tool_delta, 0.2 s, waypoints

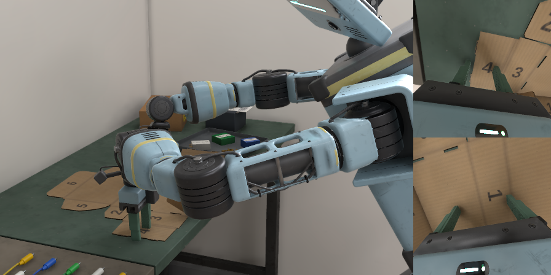R -149 663 1659, -10 95 -30, -95 0 31, 105. L -156 666 1395, 2 100 6, 30 -6 95, 50. Base. Camera 680, 0 30 95, 100 1 0

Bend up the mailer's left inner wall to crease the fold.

R498499509501500501501 L503513503500500500501 B500500500
